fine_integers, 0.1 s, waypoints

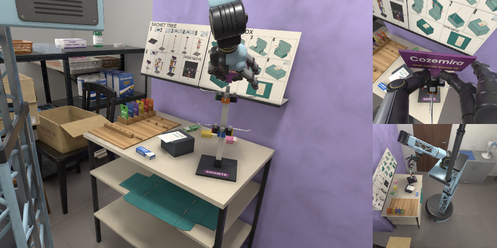R 614 59 387, 49 58 -65, 80 -60 7, 17, tips 0 -22 175, 30 94 177, 0 19 178, -30 94 176. Base. Camera 112 -694 552, 39 84 -37, 92 -39 7
61437,5862,38706,-23017,-11975,-11076,1726,0,-2154,17516,3034,9441,17673,0,1902,17780,-3034,9427,17588,0,0,0

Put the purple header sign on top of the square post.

61005,5038,38461,-22816,-12038,-11026,243,0,-31,16630,3034,9436,17678,0,-1477,16070,-3034,9429,17584,-2,-4,13
